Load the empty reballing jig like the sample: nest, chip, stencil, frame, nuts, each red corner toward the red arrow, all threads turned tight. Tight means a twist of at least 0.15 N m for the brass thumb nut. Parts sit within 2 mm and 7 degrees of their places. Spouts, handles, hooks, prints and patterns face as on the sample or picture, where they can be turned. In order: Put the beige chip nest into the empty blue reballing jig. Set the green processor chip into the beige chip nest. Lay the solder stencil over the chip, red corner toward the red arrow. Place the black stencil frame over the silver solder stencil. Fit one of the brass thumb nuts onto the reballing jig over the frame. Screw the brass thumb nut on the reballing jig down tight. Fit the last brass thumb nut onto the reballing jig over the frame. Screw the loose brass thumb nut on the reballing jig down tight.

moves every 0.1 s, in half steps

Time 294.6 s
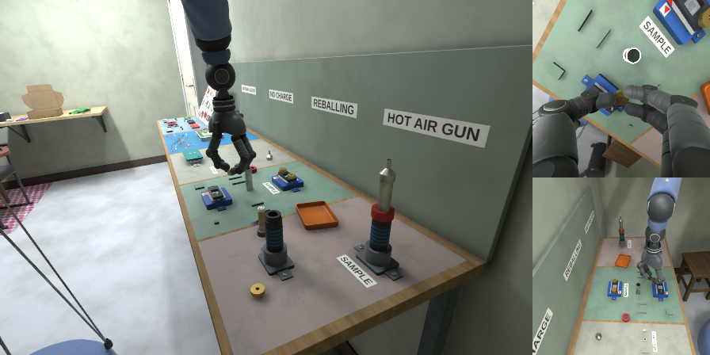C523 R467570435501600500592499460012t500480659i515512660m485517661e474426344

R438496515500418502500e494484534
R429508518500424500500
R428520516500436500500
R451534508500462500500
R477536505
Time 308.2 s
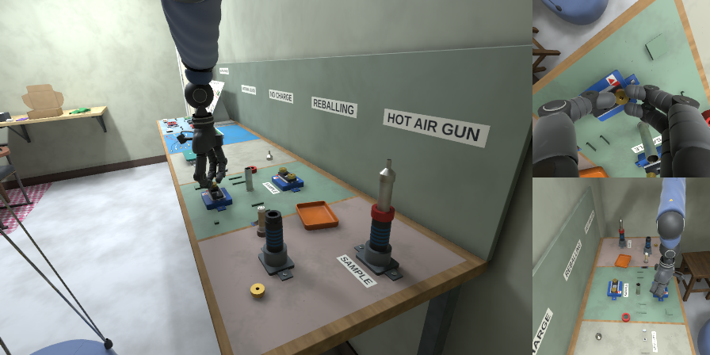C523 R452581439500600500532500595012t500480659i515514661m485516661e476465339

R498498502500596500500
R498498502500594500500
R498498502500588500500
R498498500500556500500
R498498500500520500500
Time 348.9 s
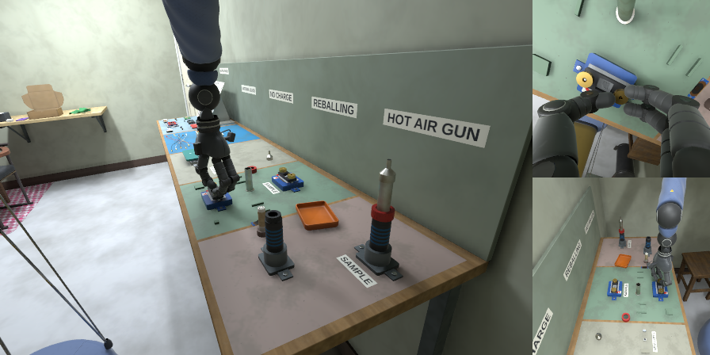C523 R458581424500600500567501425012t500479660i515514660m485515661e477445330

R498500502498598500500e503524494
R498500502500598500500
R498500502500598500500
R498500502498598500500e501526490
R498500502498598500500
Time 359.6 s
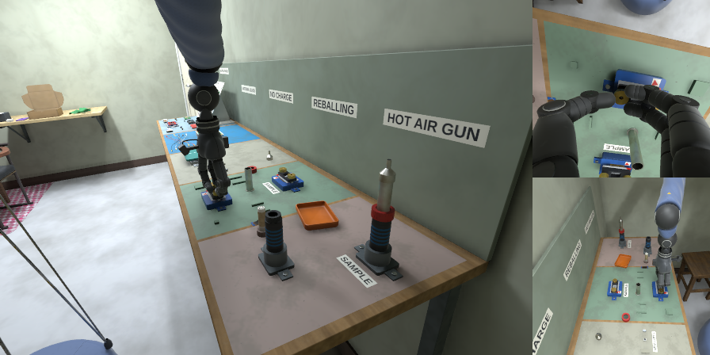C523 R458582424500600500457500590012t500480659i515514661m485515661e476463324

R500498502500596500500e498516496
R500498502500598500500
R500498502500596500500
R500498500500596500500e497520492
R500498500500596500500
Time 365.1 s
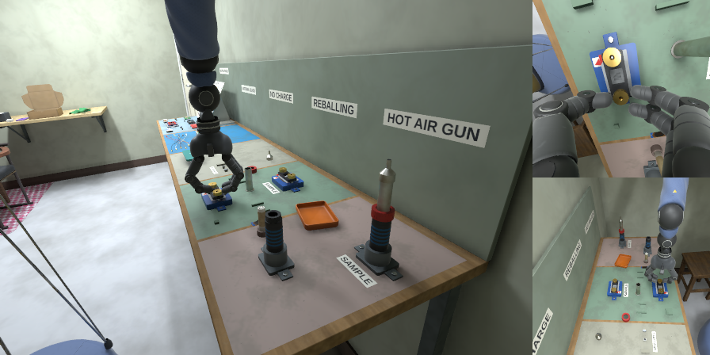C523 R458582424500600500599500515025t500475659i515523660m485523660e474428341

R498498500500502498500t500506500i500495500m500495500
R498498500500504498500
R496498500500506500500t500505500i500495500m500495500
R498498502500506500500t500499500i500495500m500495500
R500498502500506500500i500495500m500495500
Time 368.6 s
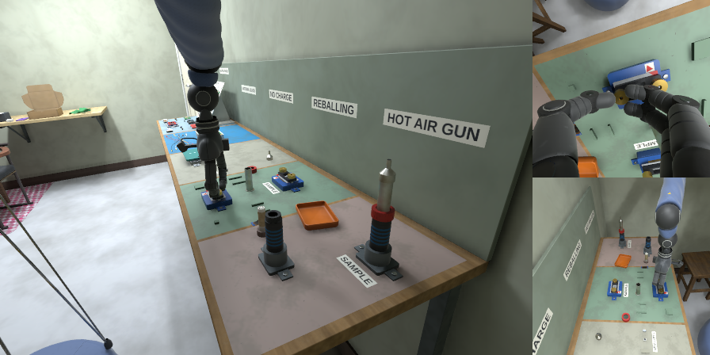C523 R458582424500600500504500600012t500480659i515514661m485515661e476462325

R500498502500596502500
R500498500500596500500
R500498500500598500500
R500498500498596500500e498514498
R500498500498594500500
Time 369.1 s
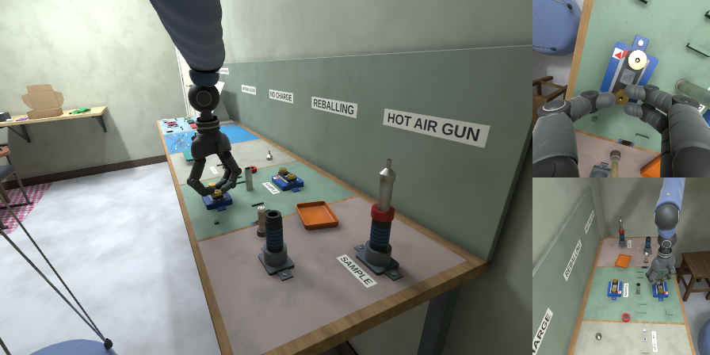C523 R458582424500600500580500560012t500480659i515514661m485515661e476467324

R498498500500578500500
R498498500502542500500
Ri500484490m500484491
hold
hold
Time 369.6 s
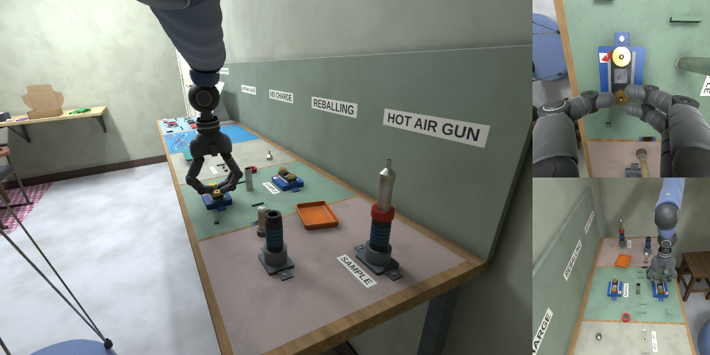C523 R458582424500600500594500535012t500480659i515514661m485515661e476469323

R498498500500496500500t500510495i500491495m500491495e502486504
R498498500500494500500t500501500i500499500m500499500e503476508
R498500500500488500500t500499500i500501500m500501500e502480502
R498500500500478500500t500497500i500503500m500503500e501480506
R498500500500450498500t500495500i500504500m500505500
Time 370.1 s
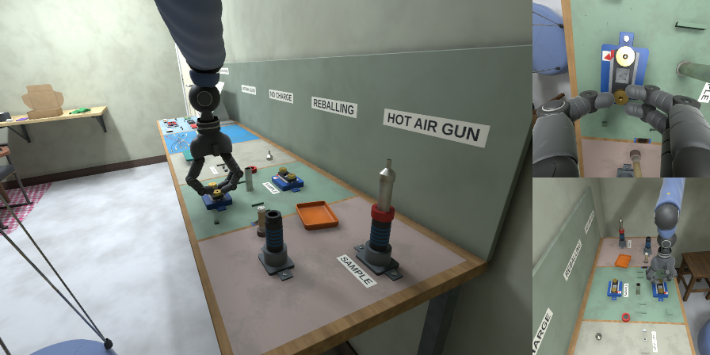C523 R458582424500600500590500543015t500478659i515515661m485516661e476463324

R498498502500420498500t500493500i500508500m500508500
R498496502500404500500t500497499i500506499m500506499e502482504
R498496502500402500500t500501499m500503499
R498496500500402500500e500480502
R496496500500402500500t500502500
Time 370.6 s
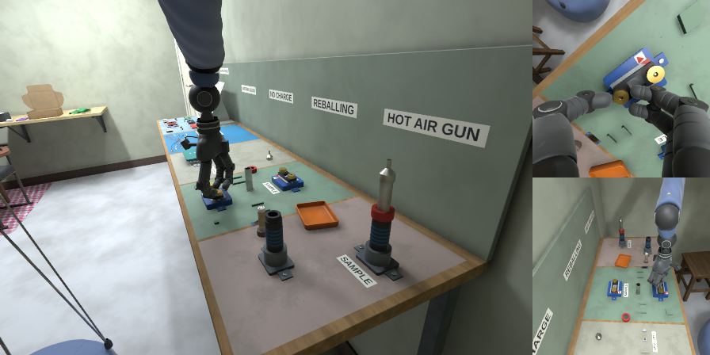C523 R459582424500600500519500598025t500475658i515522660m485523660e477459326

R496496502502404500500e501478506
R496500500500404500500
R500494500500404498500
R500494502500402498500e502482504
R496498500500404500500
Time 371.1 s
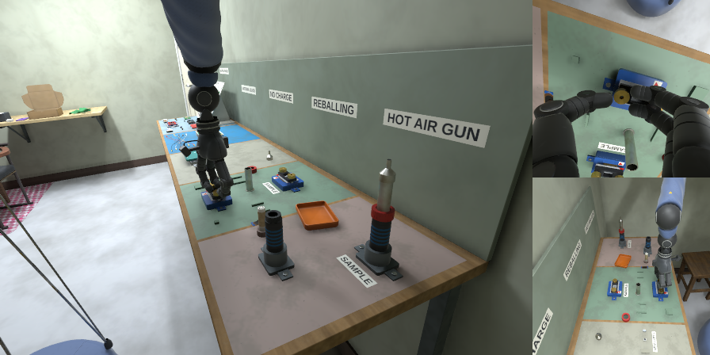C523 R458582424500600500435500576024t500476659i515523660m485523660e477453328

R496498502500408500500
R498498502500410500500
R498498502500408500500
R498496500500406500500
R498498500500404500500
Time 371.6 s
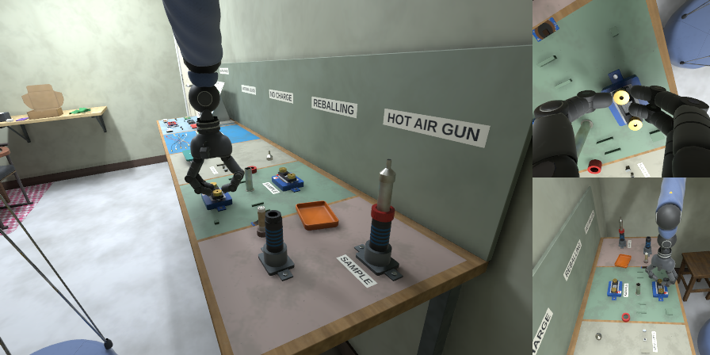C523 R458582424500600500400500508024t500476659i515523660m485523660e477449330

R498498500502404500500
R498496502502402498500e500476504
R498496500500404498500
R498496502500404500500
R496498502500404500500e499482510
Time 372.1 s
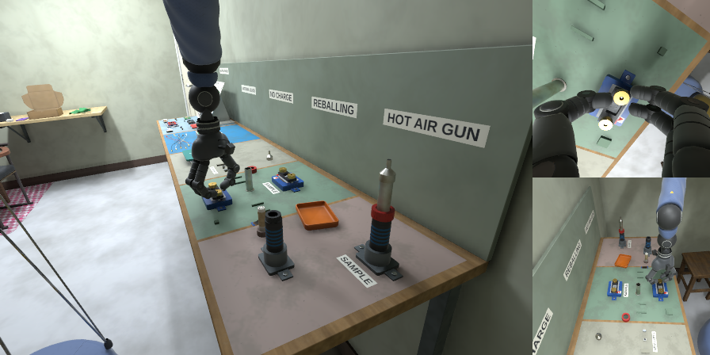C523 R458582424500600500439500421024t500476659i515523660m485523660e477444332

R498496502500404500500
R498498500500402500500e499476510
R498496500502402500500
R496496500502404498500e497476510
R496498500500404498500
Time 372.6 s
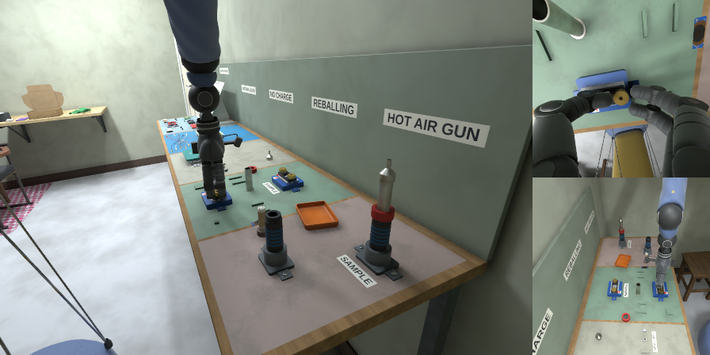C523 R458582424500600500525500403024t500476659i515523660m485523660e476437336

R498496502500402500500
R498498502500402500500e496476516
R498498500500404500500
R496496500500404500500
R496498500500402500500e494472519
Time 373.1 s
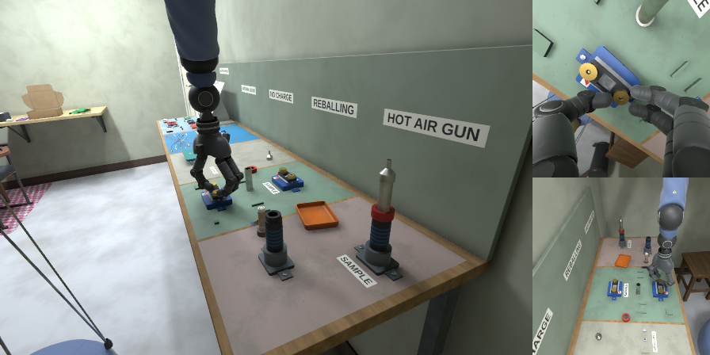C523 R458582424500600500592500460024t500476659i515523660m485523660e475429341

R498496502502404500500
R498496502500406500500
R498496500500436500500
hold
R498498500500496500500
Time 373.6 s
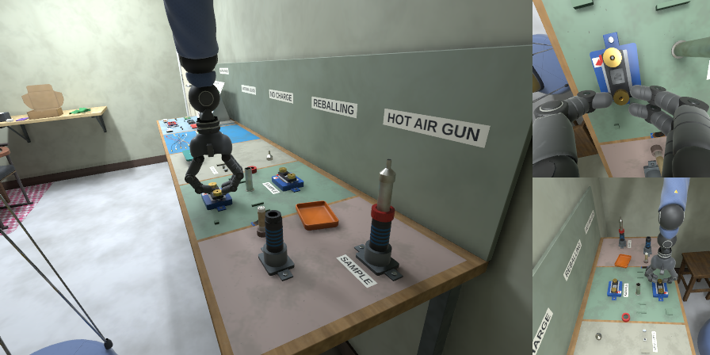C523 R458582424500600500599500515024t500476659i515523660m485523660e473424345

R498498500
hold
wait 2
R498498500500502500500t500505500i500495500m500495500
R498498500500504500500
R498498502500506498500i500495500m500495500
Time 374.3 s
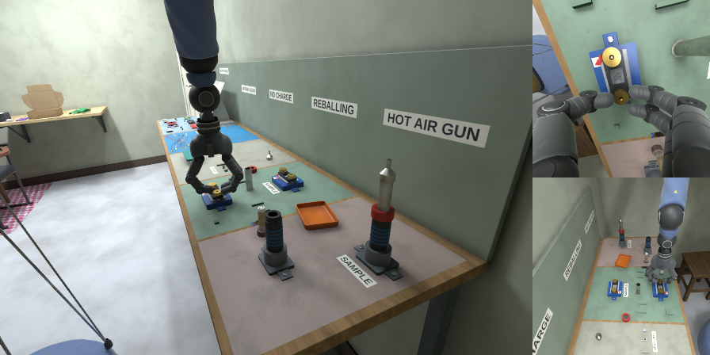C523 R458582424500600500599500514018t500479659i515519660m485520660e473424345

R498498502500506498500t500498500i500495500m500495500
R498498502500506500500t500498500i500495500m500495500
R498498500500508500500i500495500m500495500
R498498500500514500500i500495500m500499500e506522485
R496498500500524500500t500503499i500499499m500498499e509538475
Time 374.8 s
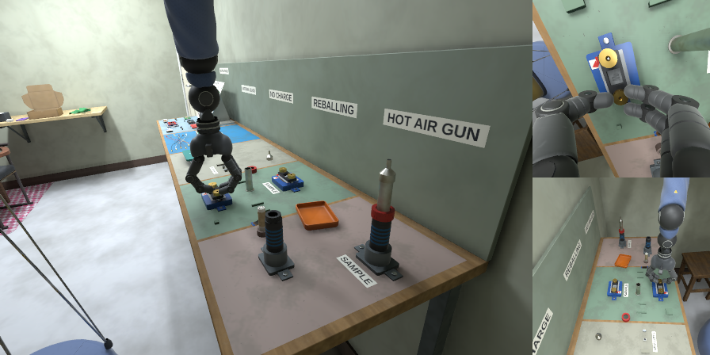C523 R459582424500600500600500506014t500477659i515513661m485515661e474426343

R496498500500554500500t500509496i500495496m500494496
R496498500500584500500t500514493i500490494m500489494
R496498500500598500500t500516491i500487492m500485492
R496498500500600500500
R496498502500600500500t500517491i500485492m500484492
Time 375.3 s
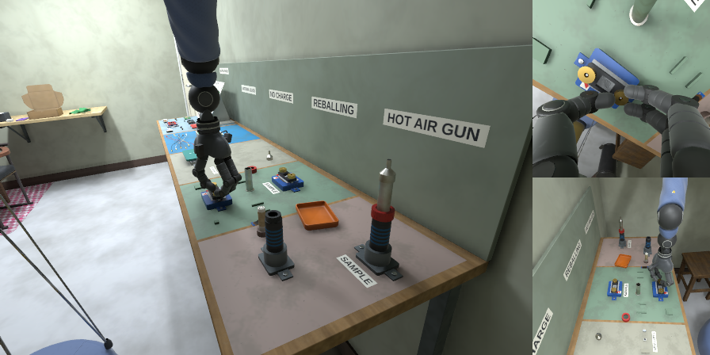C523 R458582424500600500578500438012t500479658i515513661m485515661e476435337

R496498502498600500500m500484491e506530483
R496498502498600500500
R496498502500600500500e501528488
R496498502500600500500
R498498502500600500500
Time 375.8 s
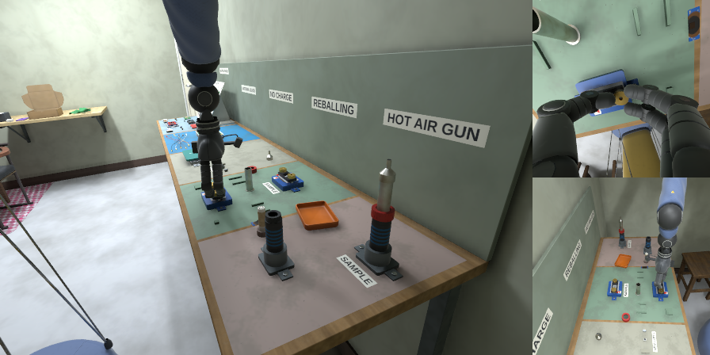C523 R458582424500600500497500400012t500480659i515513661m485515661e476442333

R498498502500600500500e501530488
R498498502500598500500
R498498504500596500500e501528490
R498498504500596500500
R498498504500596500500e501524488
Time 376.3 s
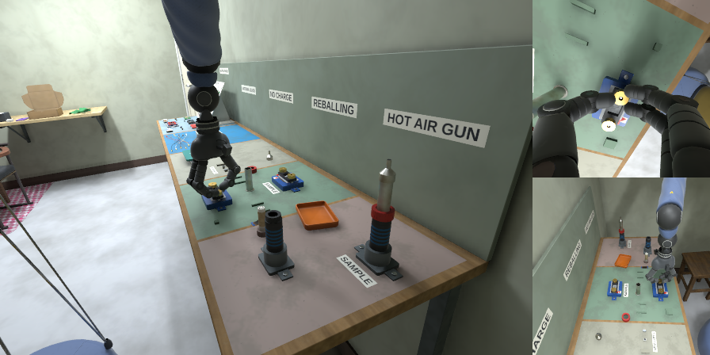C523 R458582424500600500425500434012t500480659i515513661m485516661e477449330

R498498504500594500500
R498498504500590500500e501508494
R500498504500590500500e500504496
R500498504500594500500
R500498504500596500500e501522490
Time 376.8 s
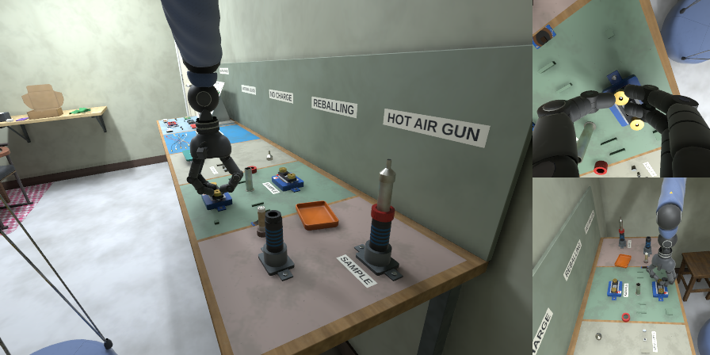C523 R458582424500600500403500524012t500480659i515513661m485516661e477453328

R500498502500594500500
R500498502500596500500e499522488
R500498502500596500500
R500498502500596500500e499522492
R500498502500594500500
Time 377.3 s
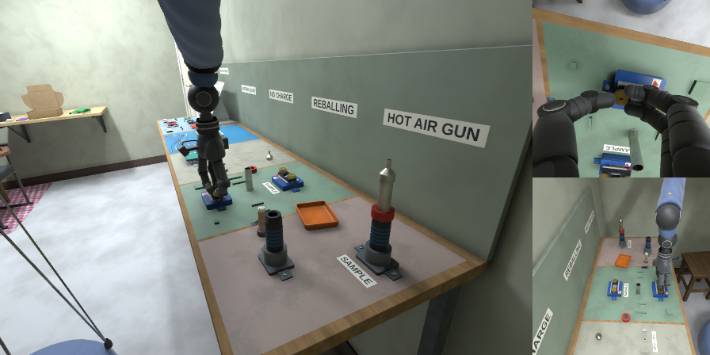C523 R458582424500600500449500586012t500480659i515513661m485516661e477458326

R500498502500596500500e499520494
R500498502500596500500
R500498500500596500500
R500498500500596500500e499518494
R500498500500596500500
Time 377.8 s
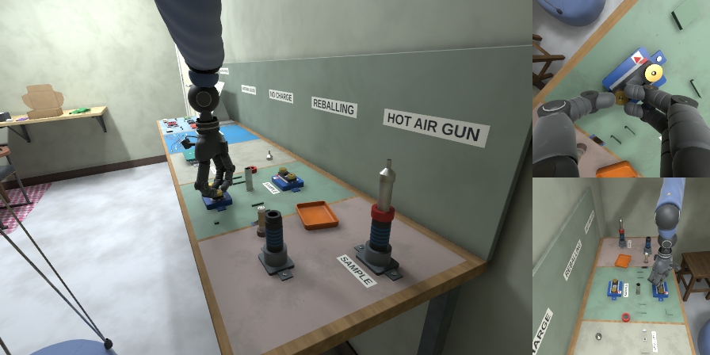C523 R458582424500600500544500590012t500480659i515513661m485515661e476463325

R500498500500596500500
R500498500500596500500e497522494
R500498500498580500500
R498498500500544500500
hold
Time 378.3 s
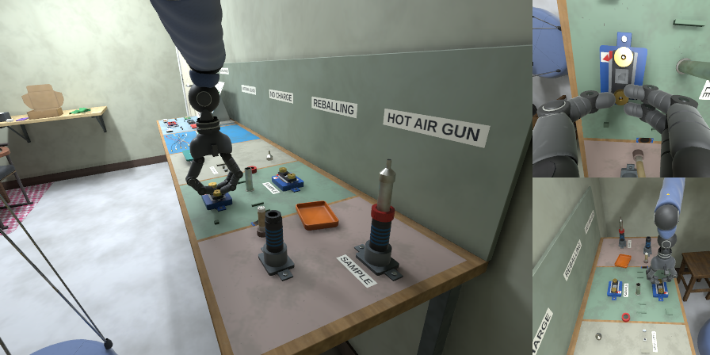C523 R458582425500600500592500540012t500480659i515513661m485515661e476467323

hold
R498498500500496500500t500514492i500487492m500485492e502486504
R498498500500494500500t500506497i500494497m500494497e501480506
R498498500500488500500t500499500i500501500m500501500e502480504
R498498500500478500500t500498500i500502500m500502500e502478504
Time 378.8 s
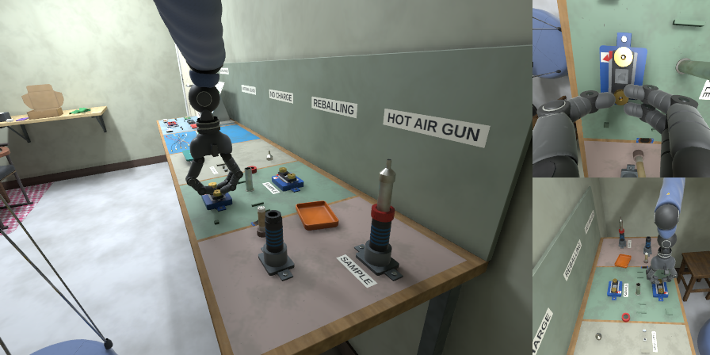C523 R458582425500600500591500541012t500479659i515513661m485515661e476463324

R498498500500450498500t500497500i500504500m500504500
R498498500500420498500t500495500i500505500m500505500e502482504
R498498500500404500500t500495500i500509499m500507499
R498496502500402500500t500498500i500507499m500505499e501480508
R496496502500402500500t500501500i500504499m500502499
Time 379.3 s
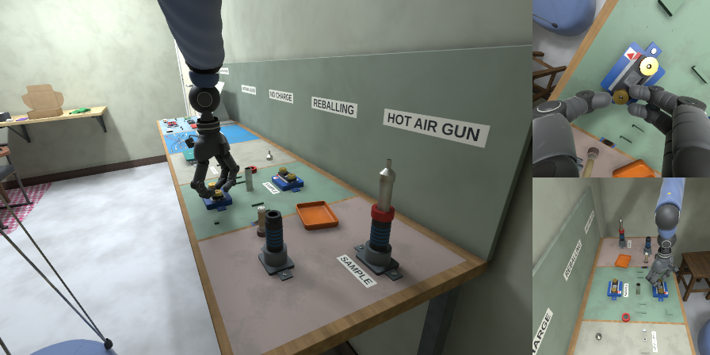C523 R458582424500600500543500590026t500474659i515522661m485522661e477458326

R498496502500404498500t500502500e501480508
R498498500500404500500
R498496500500404500500e502478504
R498496500500406500500
R496498502500406500500
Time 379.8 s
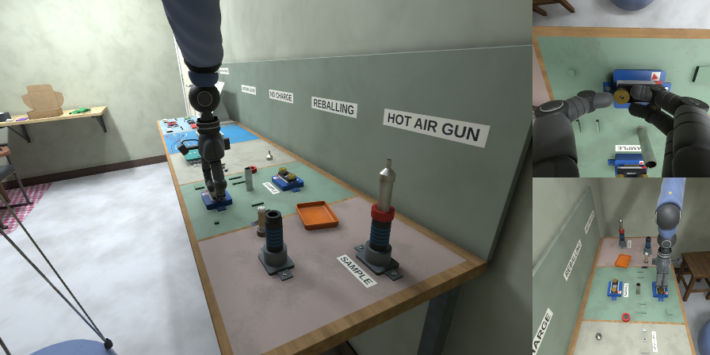C523 R458582424500600500457500590024t500476659i515523660m485523660e477452329

R496498502500410500500
R498496502502410498500
R498498500502406498500
R498498500500404500500
R498496500500404500500
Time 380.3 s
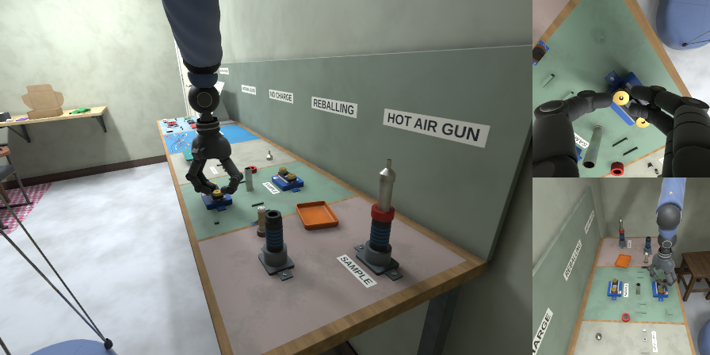C523 R458582424500600500403500524024t500476659i515523660m485523660e477448330

R498496502500404498500
R498498500500402498500e498480514
R498498502500404500500
R498496500500404500500e499474512
R498496502500404500500
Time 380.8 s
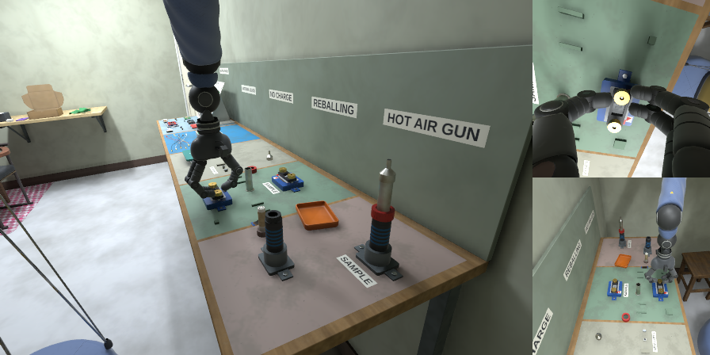C523 R458582424500600500421500439024t500476659i515523660m485523660e476442333

R496496500500404500500
R496498500502404500500e497478510
R498496500502404498500
R498498502500404498500
R498496502500404500500
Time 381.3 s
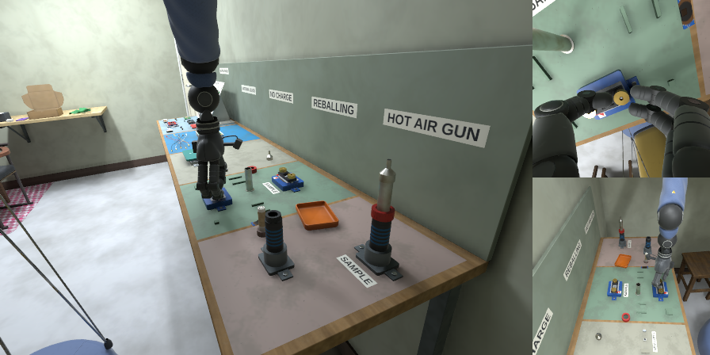C523 R458582424500600500499500400024t500476659i515523660m485523660e476435337

R496498500500404500500e496478514
R498496500500404500500
R498496502500404500500e493470521
R498498500500404500500
R496496502502402500500
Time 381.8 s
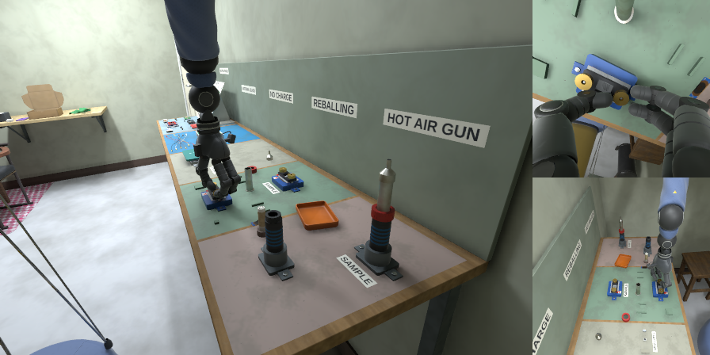C523 R458582424500600500578500437024t500476659i515523660m485523660e474427342

R496496500502400500500e494474517
R498498500500400500500
R498498502500406498500
R498498502500440500500
R498496500500478500500
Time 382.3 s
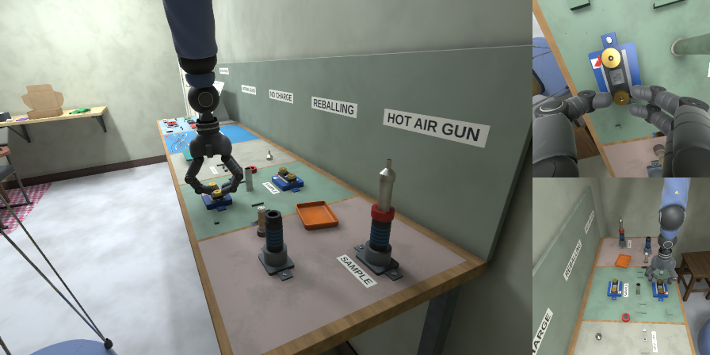C523 R458582424500600500599500514024t500476659i515523660m485523660e472421348

R498496500
hold
R498498500500502500500t500504500i500496500m500496500
R498498502500504500500t500505500i500495500m500495500
R498498502500504500500t500505500i500495500m500495500e506520485
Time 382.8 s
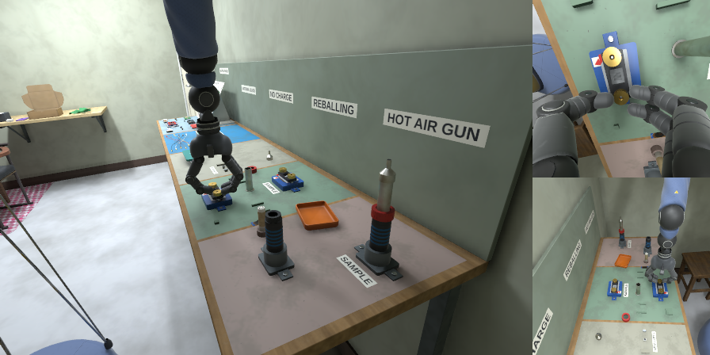C523 R458582424500600500599500515021t500478659i515521660m485521660e472421347

R498496502500506500500t500499500i500495500m500495500e509530479
R498498500500506500500i500495500m500495500e509528479
R500498500500506498500i500495500m500495500e506520487
R498500500500508500500i500495500m500498500e503514494
R496496502500514500500t500504499i500498499m500498499
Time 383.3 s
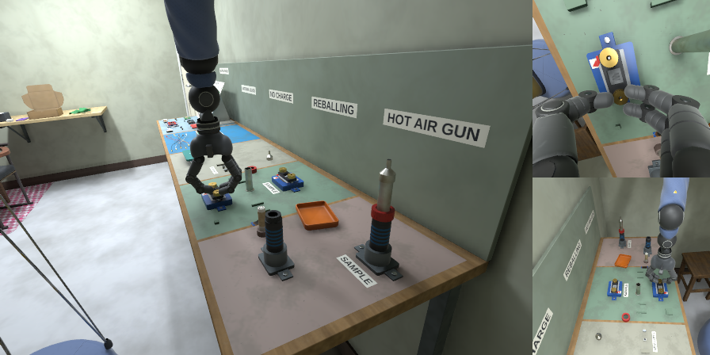C523 R459582424500600500600500509014t500477659i515514660m485514661e474425343

R496498502500524500500t500510495i500494496m500493496
R496498500500554500500t500516492i500490493m500488493
R496498500498582500500t500517490i500487492m500485491
R496498500498596500500t500518490i500486492m500484491e506528485
R498498502500600500500
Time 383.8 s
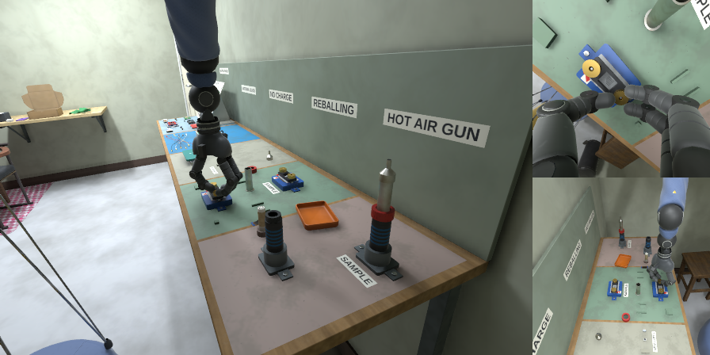C523 R458582424500600500589500454012t500479659i515514661m485515661e475430340

R496498502500600500500
R498498502500598500500
R498498502500598500500e504530484
R498498502498598500500
R498498502498600500500
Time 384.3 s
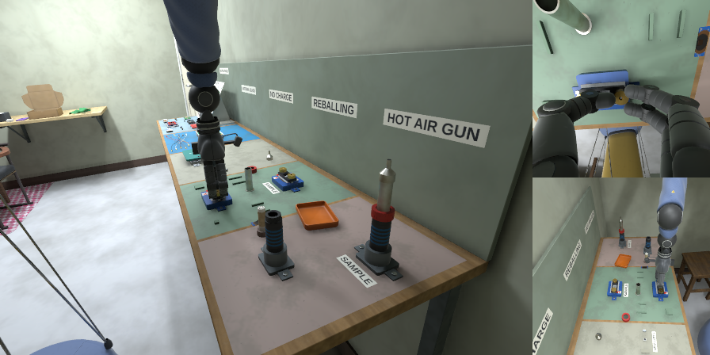C523 R458582424500600500517500401012t500480659i515514661m485515661e476438335

R498498502500600500500e502530486
R498498502500600500500
R498498502500600500500
R498498502500598500500e501526490
R498498502498598500500
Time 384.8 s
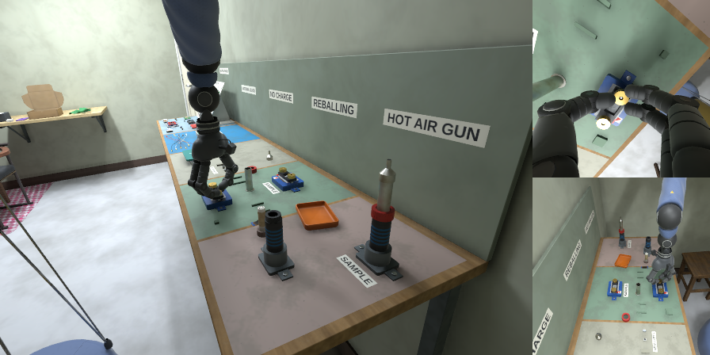C523 R458582424500600500431500428012t500480659i515514661m485515661e477445331

R498498502498600500500
R498498502500600500500e502526484
R498498502500600500500
R498498502500598500500
R498498502500592500500
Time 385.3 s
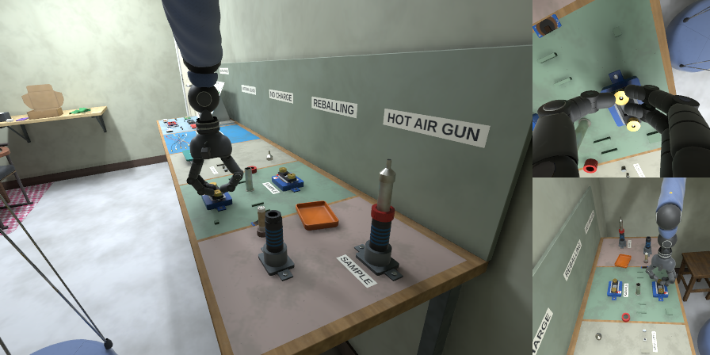C523 R458582424500600500401500512012t500480659i515514661m485515661e477452328

R500498502500590500500
R500498502500592500500t500515492
R500498502500596500500t500516491i500485491m500482490e502496502
R500498502500600500500
R500498504500602500500m500482489e500510498
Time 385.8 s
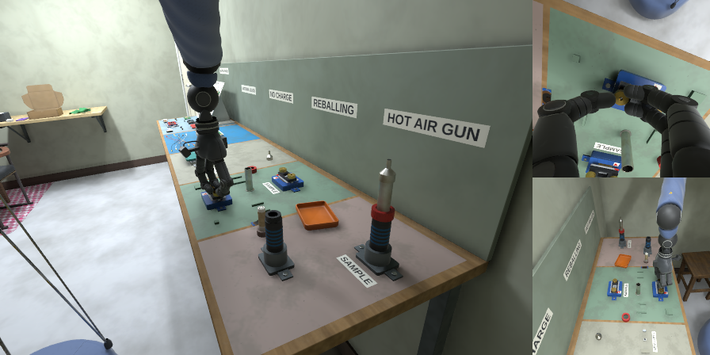C523 R458582424500600500445500583012t500480659i515512661m485516662e477455327

R502498502500594502500
R502498502500582502500
R502498502500568500500
R504498502500554500500
R504498502500536500500i500491493m500479488e498504498
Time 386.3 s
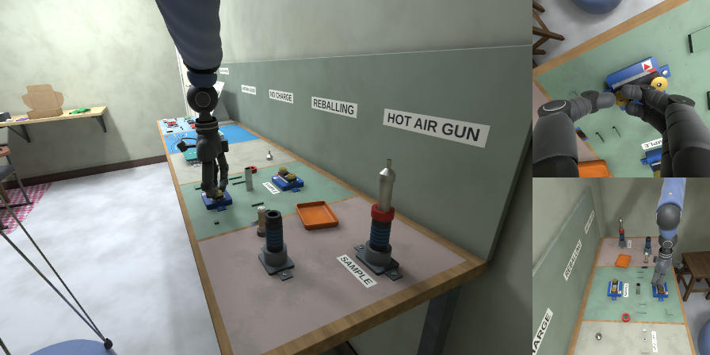C523 R457582424500600500510500599010t500480659i515508660m485517662e477460326

hold
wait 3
Rt500508496i500497497m500489494
Rt500500501i500501500m500499500
Rt500498500i500502500m500501500
Rt500497500i500503500m500503500
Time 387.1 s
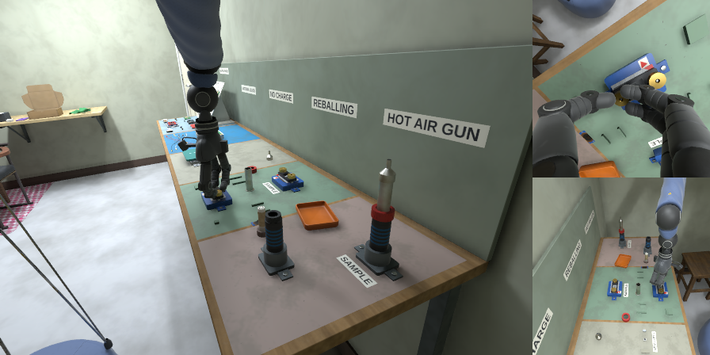C523 R457582424500600500517500598010t500480659i515508660m485517662e477459326

Rt500496500i500505500m500505500
Rt500492500i500514501m500508500
Rt500486500i500528501m500514499
Rt500488502i500528501m500513499
Rt500494500i500519500
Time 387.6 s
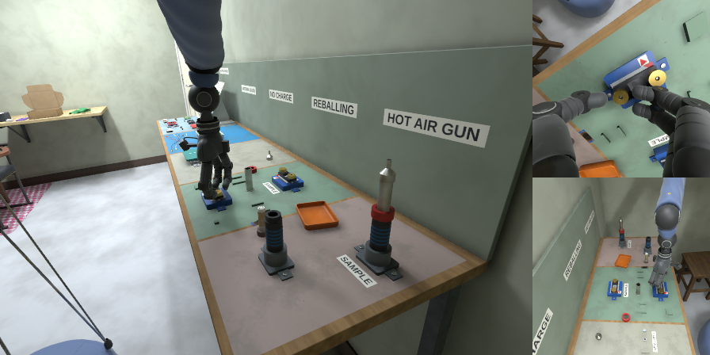C523 R458582425500600500518500598042t500466660i515530660m485531661e477459326

Ri500505500m500503499
R496488500
R496472500e500478496
R496456500i500498501e502450502
R494448499
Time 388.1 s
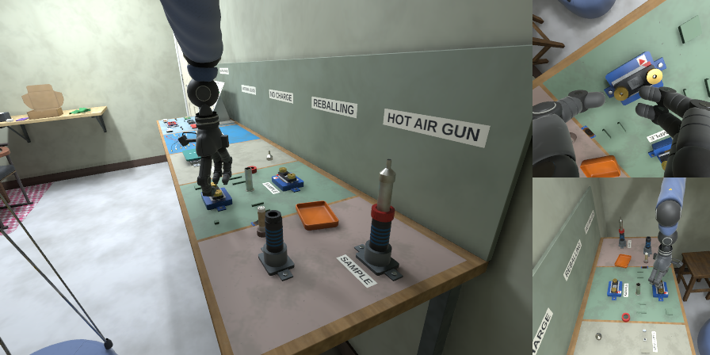C523 R458577424500600500518500598047t500464659i515535660m485534660e477453326

R487440494e499448492
R475430487e497426492
R468418482e493420487
R458414479e492434479
R460428479e490444485
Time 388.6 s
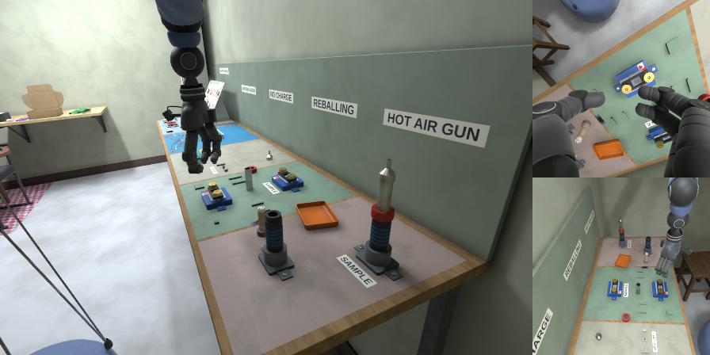C523 R453561421501600501518499598047t500464659i515534660m485534660e475435323

R470444484e489438495
R479466491498500502500e492454499
Re496478502
hold
hold
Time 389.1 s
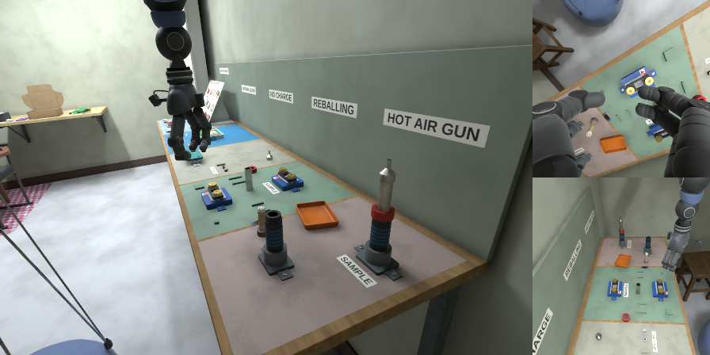C523 R447551418500600500518500598047t500464659i515534660m485534660e474425323

hold
hold
hold
R496498500
hold
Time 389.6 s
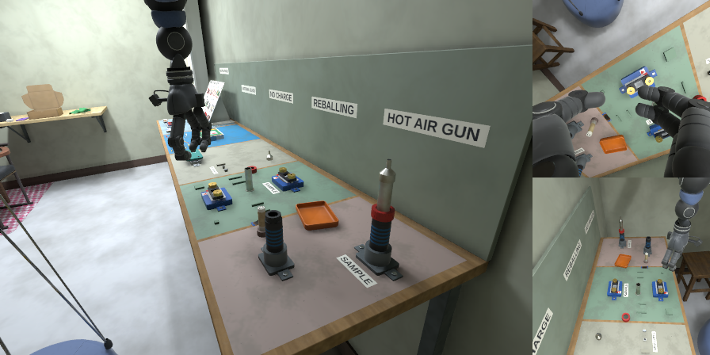C523 R447551418500600500518500598047t500464659i515534660m485534660e474425322

hold
hold
hold
hold
hold
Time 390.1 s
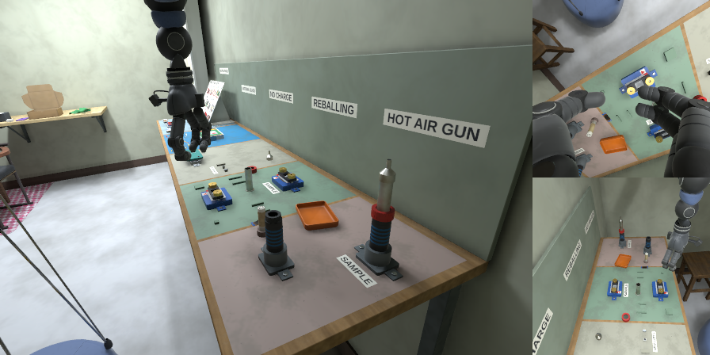C523 R447551418500600500518500598047t500464659i515534660m485534660e474425322

done
